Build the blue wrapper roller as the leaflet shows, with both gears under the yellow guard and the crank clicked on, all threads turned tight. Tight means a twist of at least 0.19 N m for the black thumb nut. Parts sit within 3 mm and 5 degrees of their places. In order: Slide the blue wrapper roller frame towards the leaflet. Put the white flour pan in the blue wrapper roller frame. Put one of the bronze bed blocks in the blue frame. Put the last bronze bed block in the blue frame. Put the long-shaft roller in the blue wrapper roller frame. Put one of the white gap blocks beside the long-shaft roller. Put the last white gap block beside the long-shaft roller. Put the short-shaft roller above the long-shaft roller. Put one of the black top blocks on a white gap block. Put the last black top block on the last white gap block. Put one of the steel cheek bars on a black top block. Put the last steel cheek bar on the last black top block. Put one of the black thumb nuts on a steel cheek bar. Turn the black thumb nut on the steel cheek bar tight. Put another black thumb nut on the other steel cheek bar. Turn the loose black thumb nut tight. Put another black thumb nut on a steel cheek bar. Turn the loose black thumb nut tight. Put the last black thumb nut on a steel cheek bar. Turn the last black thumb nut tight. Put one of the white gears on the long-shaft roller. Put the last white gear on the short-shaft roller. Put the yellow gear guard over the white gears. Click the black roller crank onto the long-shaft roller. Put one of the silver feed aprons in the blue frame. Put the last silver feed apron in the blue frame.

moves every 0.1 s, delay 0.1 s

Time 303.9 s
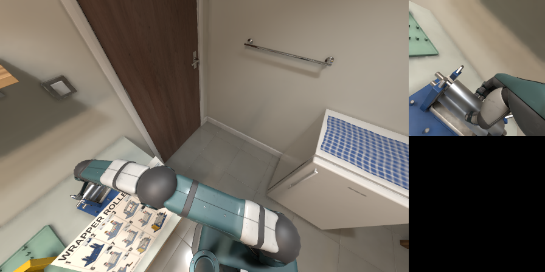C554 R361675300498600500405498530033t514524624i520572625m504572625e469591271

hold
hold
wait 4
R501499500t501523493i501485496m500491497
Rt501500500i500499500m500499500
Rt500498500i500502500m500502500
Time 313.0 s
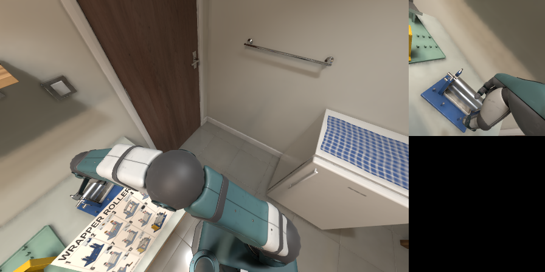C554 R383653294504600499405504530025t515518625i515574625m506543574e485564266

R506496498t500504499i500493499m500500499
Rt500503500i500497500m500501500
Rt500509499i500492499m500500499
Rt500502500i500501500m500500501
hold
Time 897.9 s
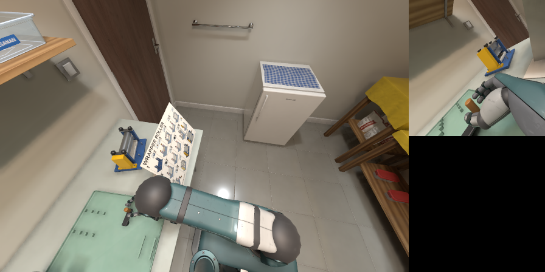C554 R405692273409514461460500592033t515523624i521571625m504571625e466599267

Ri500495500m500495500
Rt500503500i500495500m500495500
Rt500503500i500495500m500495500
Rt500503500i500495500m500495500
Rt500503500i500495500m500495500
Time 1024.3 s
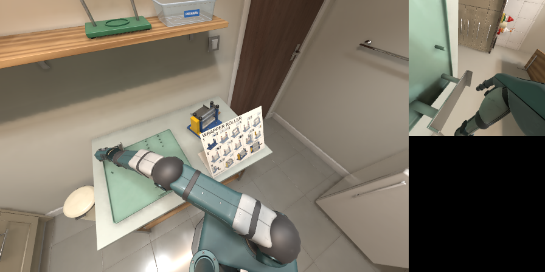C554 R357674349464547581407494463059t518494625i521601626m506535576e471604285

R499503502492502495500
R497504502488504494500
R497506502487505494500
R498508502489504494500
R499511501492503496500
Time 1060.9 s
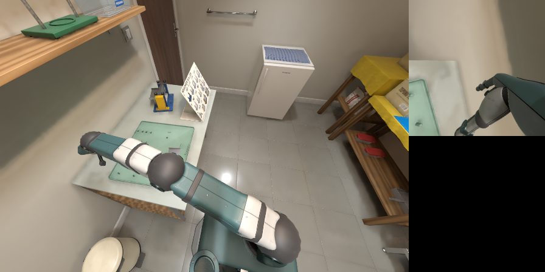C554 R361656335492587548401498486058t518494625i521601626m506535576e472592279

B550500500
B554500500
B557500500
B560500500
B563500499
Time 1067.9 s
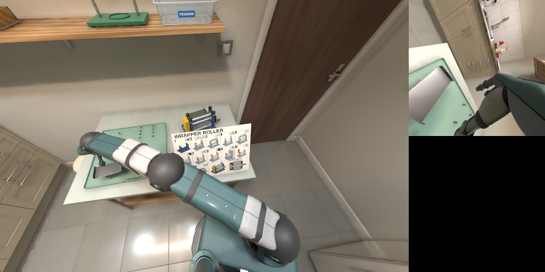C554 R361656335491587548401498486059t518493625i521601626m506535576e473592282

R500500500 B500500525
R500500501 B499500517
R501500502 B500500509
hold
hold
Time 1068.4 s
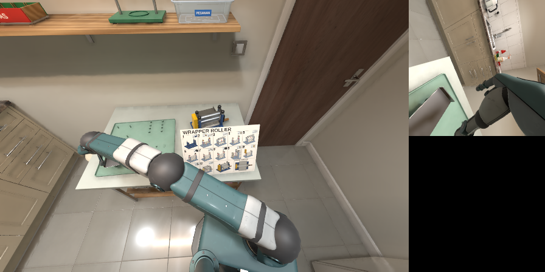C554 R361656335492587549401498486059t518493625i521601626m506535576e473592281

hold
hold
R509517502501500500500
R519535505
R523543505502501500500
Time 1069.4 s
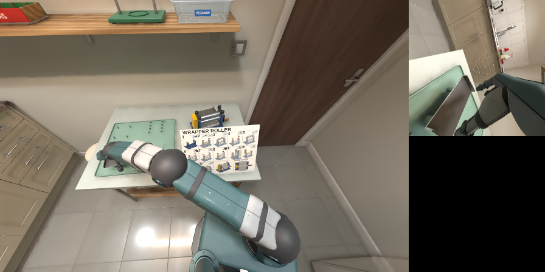C554 R370674337492586551401498487059t518493625i521601626m506535576e474589282

hold
R500500500
R500500499
hold
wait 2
R500510499502499501500
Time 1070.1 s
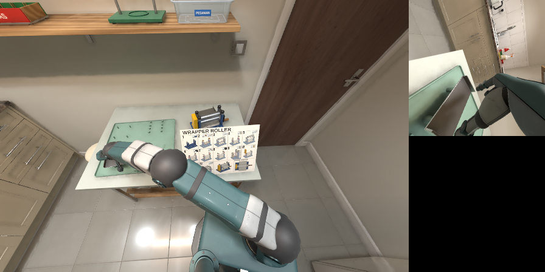C554 R370674337492586551401498487059t518493625i521601626m506535576e474589282

R500519498503498502500
R500522499
R500517500501499501500
R500510500
hold
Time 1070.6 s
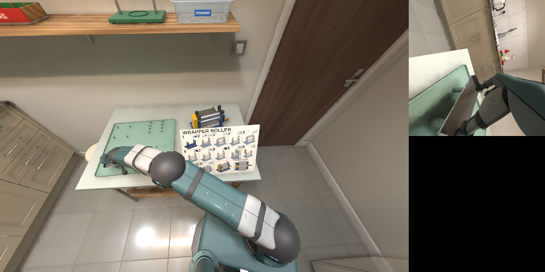C554 R370682337489584553401497485059t518493625i521601626m506535576e473593283

hold
hold
Rt501487496i501516494
hold
Ri501515494
Rt501482492i501512494
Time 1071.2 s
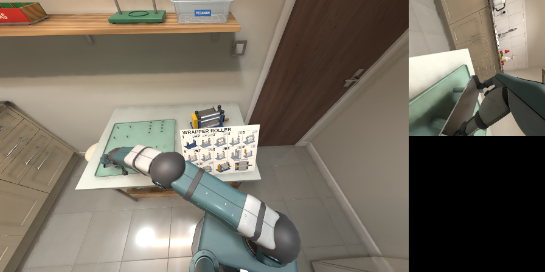C554 R370682337489584553401497485065t518490624i522606624m506535576e473594283

Rt501477489i501513494
Rt502475487i502519490
Rt501476487i502522489
R501500500500500500500t500476486i503522489
Rt498476486i503520490
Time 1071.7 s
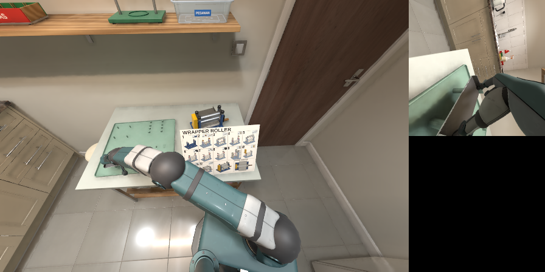C554 R370682337489584553401496485066t521488623i522604625m506535576e473594283

hold
hold
R501491501
R501481501
R500473501
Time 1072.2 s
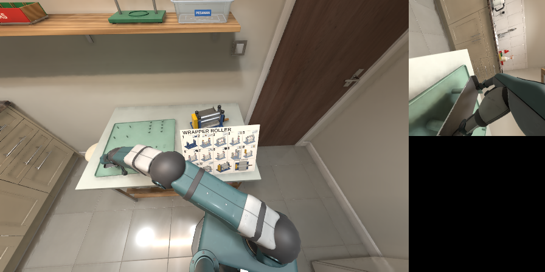C554 R370680337489584553401496485066t521487622i523602625m506535576e473593283

R501475500
R500484500
hold
hold
hold
hold
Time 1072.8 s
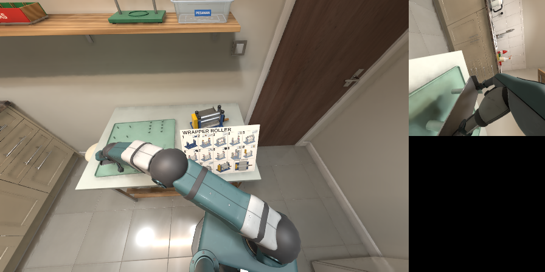C554 R370672337489584553401496485066t521487622i523602626m506535576e475588282

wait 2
R503484500
R508468500500501500500
R522460500499502500500
R535462500499504500500
R542463501499504501500
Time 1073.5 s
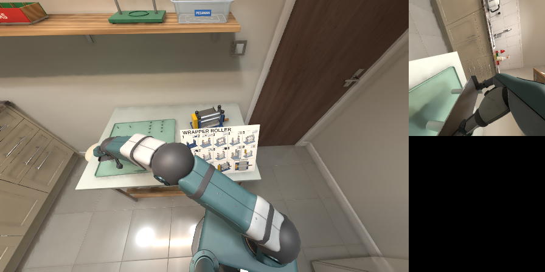C554 R376660337490584553401496487066t521487622i524602626m506535576e479579281

R544464501499505501500
R545465501498505500500
R543465501498505500500
R538469501498505500500
R531476501499504500500
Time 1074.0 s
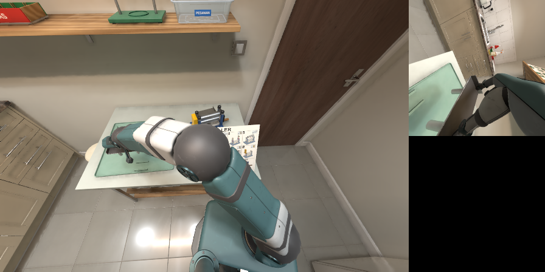C554 R398642337492585552400494495066t521487622i524602626m506535576e496557276

R518486501
R507495502
hold
R501500501
hold
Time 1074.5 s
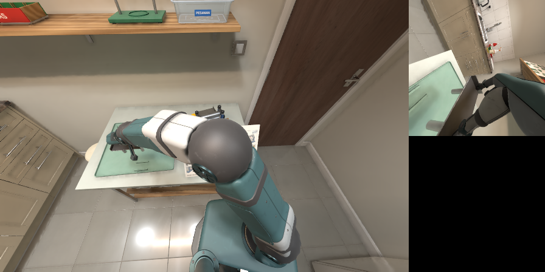C554 R404637337493585552400494498066t521487622i524602626m506535576e503551273

hold
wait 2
B500500496
B500500489
B500500480
B500500471
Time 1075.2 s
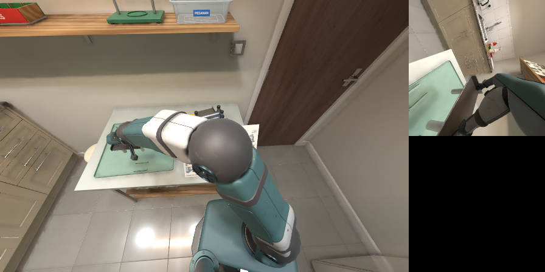C554 R404637337494585552400494498066t521486622i524602626m506535576e503551273

R501499501 B500500463
B500500455
B500500448
B500500441
R501500500 B500500435
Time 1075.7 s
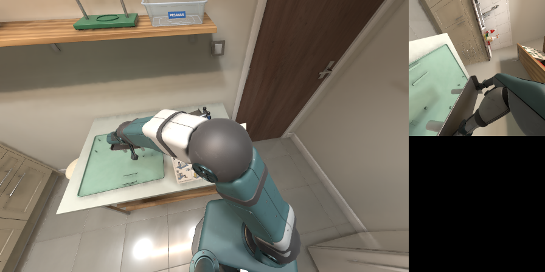C554 R404637338494585552400494498067t521486622i524602626m506535576e503551273

B500500430
B500500426
R501499500 B500500421
B500500417
B500500416
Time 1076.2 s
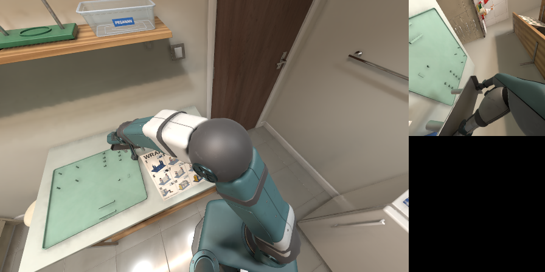C554 R404637338494585552400494498067t521486622i524601626m506535576e503551274

B500500414
R500499500 B500500414
B500500414
B500500415
R501499500 B500500416
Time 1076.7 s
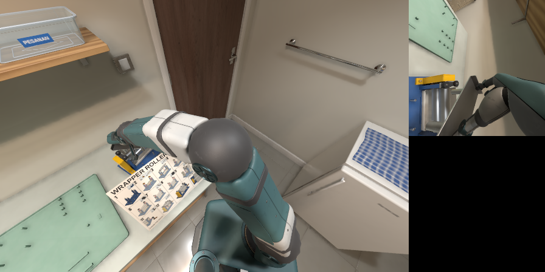C554 R404637338494585552400494498067t521486622i523601626m506535576e503551273

B500500419
B500500423
B500500427
B500500432
B500500438
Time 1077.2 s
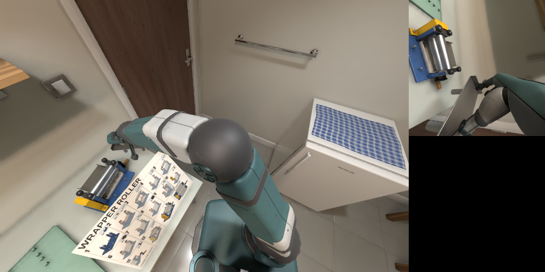C554 R404637338494585552400494498067t521486622i523601626m506535576e503551273

R500499499 B500500444
B500500452
B500500460
B500500468
R500500500 B500500475
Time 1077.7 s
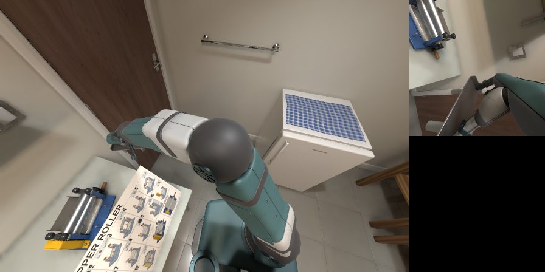C554 R404637337494585552400494498067t521486622i523601626m506535576e503551273

R500500499 B500500483
hold
R500499499 B506500499
B519500501
B535500501
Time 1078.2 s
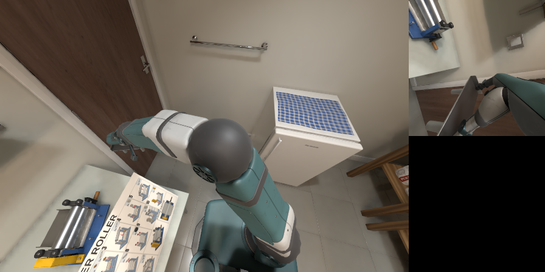C554 R404637337494585552400494498067t521486622i523601626m506535576e503551274

B548500500
B556500500
B560500500
B559500500
B553500500
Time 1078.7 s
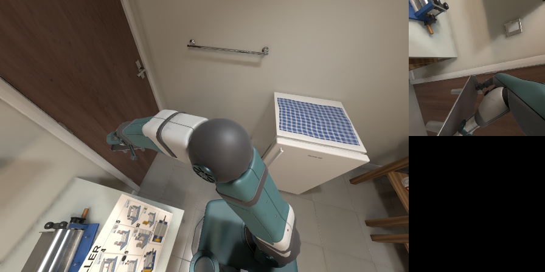C554 R404637337494585552400494498067t521486622i523601626m506535576e503551274

B542500500
B528500500
B513500500
B505500504
B505500510
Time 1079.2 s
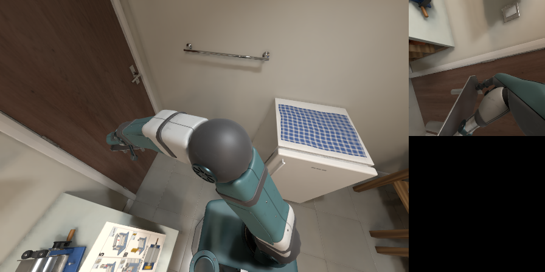C554 R404638337493586551400494498067t521486622i523601626m506535576e503551273

B510500517
B516500524
R500499500 B521501532
B525501539
B529501544
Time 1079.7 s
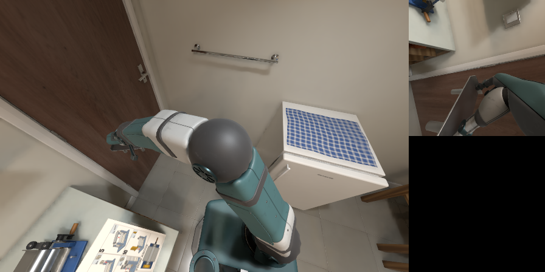C554 R404637337493585552400494498067t521486622i523601626m506535576e503551273

R500500500 B534502550
B538502557
B541502561
B544503566
R500499499 B548503572
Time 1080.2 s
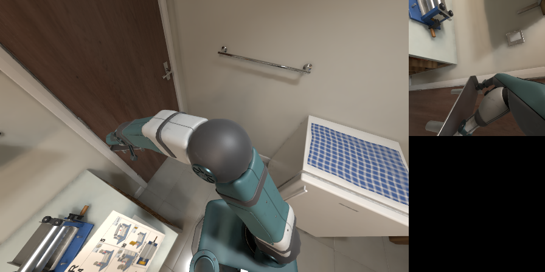C554 R404637337493585552400494498067t521486622i523601626m506535576e503551273

B551503575
B553504578
B554504583
R499500499500500500500 B555505583
B557505585
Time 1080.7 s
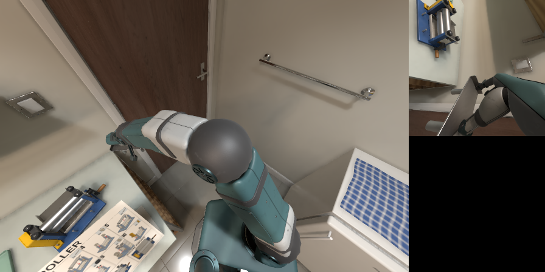C554 R404637337493585551400494498067t521486622i523601626m506535576e503551273

B558505586
B559505586
B558505586
B558505586
B557505585
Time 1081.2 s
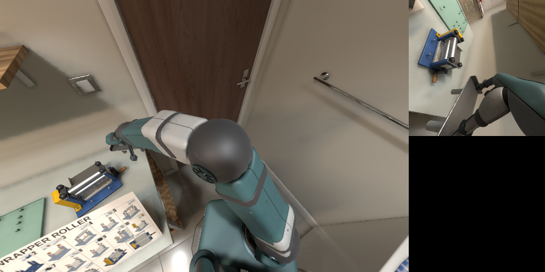C554 R403637337493586551400494498067t521486622i523601626m506535576e503551273

B557505584
B554505581
B552504577
B550504573
B548504570
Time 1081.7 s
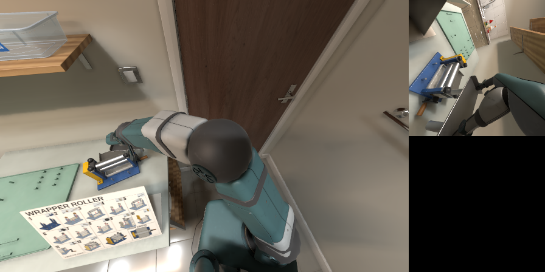C554 R403637337493586551400494498067t521486622i523601626m506535576e503551273

B544504566
B541503560
B537503553
R501499500 B533502548
B529502542
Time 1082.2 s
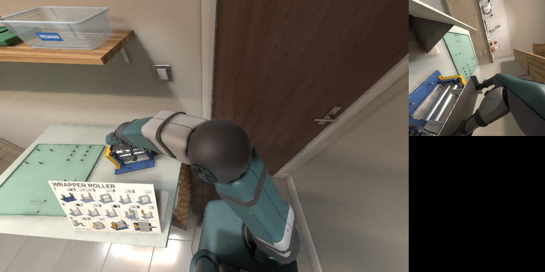C554 R404637337493586551400494498067t521486622i523601626m506535576e503551273

B525502535
R501499500 B521501528
B516501520
B511501515
R500499500 B506501510
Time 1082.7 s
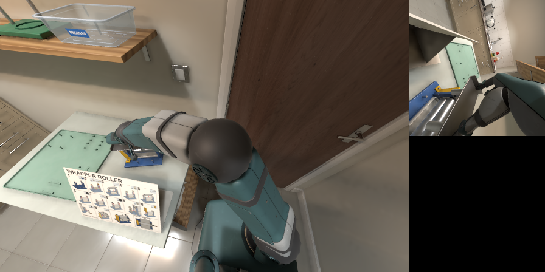C554 R404637337493585551400494498067t521486622i523601626m506535576e503551273

hold
hold
hold
hold
hold
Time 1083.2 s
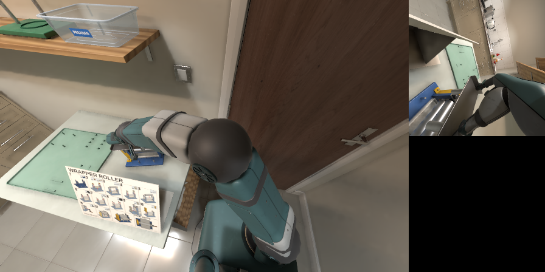C554 R404637337493585552400494498067t521486622i523601626m506535576e503551273

hold
hold
hold
hold
R502513499 B500500500
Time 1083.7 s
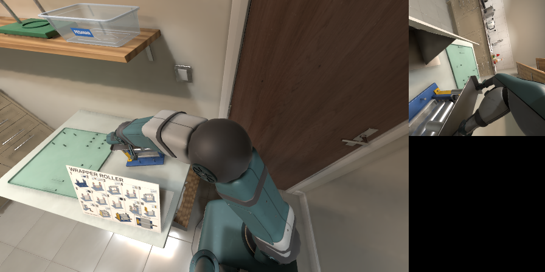C554 R404637337493585552400494498067t521486622i523601626m506535576e503551273

R503528499499501500500
R504540499
R505544499
R506546499500501501500
R505546499499501501500
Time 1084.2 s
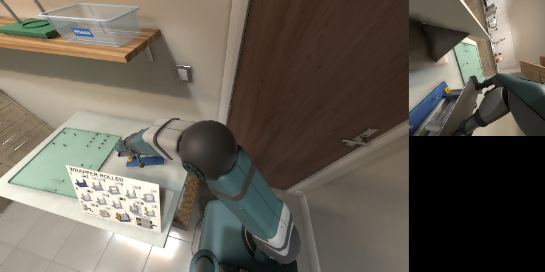C554 R406655337494586551400494499067t521486622i523601626m506535576e499555276

R504539499
R503529498
R502515498500500500500
hold
hold
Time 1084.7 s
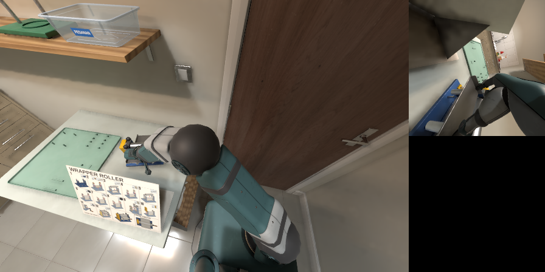C554 R407670336494586550400493500067t521486622i523601626m506535576e493562280

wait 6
R501499501
hold
hold
hold
R499500505500501500500
R499501511
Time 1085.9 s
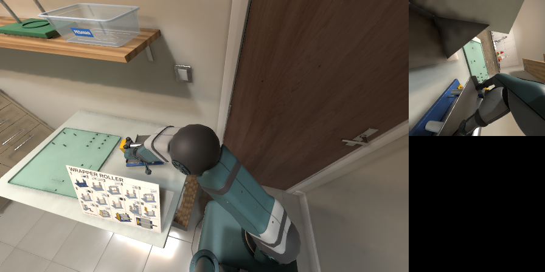C554 R407670337494586550400493500067t521486622i523601626m506535576e493562280

R498502514500501500500
R498501513501501500500
R499501508
hold
R501499501
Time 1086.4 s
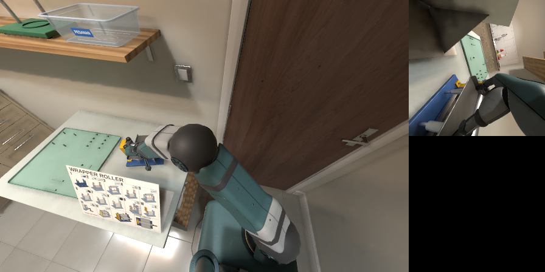C554 R406671342495586551400493502067t521486622i523601626m506535576e492565283

R501499500
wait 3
R500501500
R500503500499500500500
R500504499
R500504499
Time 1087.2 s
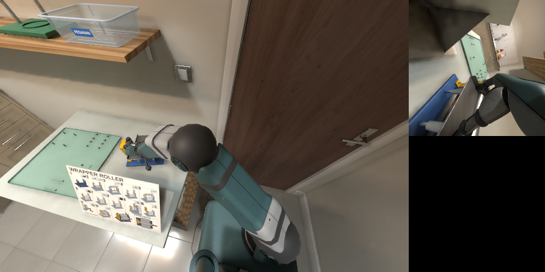C554 R406671342495586551400493502067t521486622i523601626m506535576e491565283

R500503500
R500503500500500500500
hold
hold
hold
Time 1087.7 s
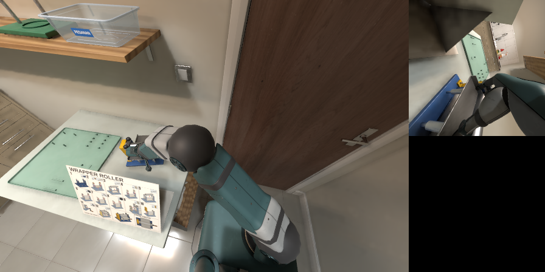C554 R406673342496586551400494502067t521486622i524601626m506535576e491566284

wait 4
R501504500
R501508500501500500500
R501511500501499500500
R500510500
R500508500
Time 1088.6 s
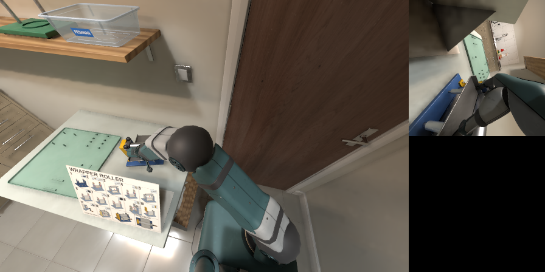C554 R406676342495586551400493502067t521486622i524601626m506535576e490568284

R500505500
R501502500
hold
hold
R500500500
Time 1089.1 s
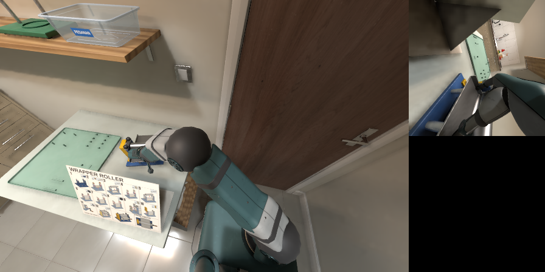C554 R406679342495586551400494501067t521486622i524601626m506535576e489570285

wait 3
Rt497504502i495500499
Rt494505502i493501498
Rt493505502i492505497
Rt496503501i497510496
Rt500501500i503506498
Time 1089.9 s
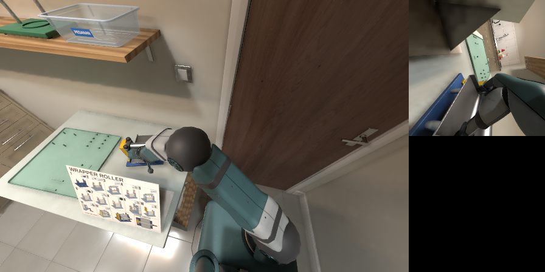C554 R406679342495586551400494501062t516490624i517599626m506535576e488570285

Rt502500500i507506498
R500500500i511510497
Ri512509497
Rt501500500i510509496
Rt502501501i504509496
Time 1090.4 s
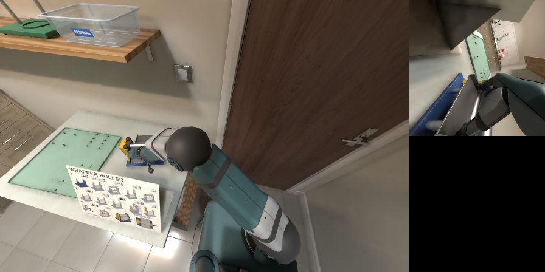C554 R406679342495586551400494502063t516491624i525603625m506535576e488570285

Rt503501501i496510496
Rt504502500i488510495
Rt504502500i487510495
R498499499t504502500i487508495
R498498500t504502500i491501497
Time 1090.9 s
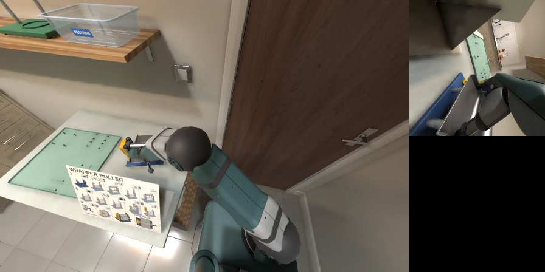C554 R406679342496586551400494501063t518492624i519605624m506535576e488570285

hold
Rt503501500i511494504
Ri512492505
Ri510494504
Ri509490503
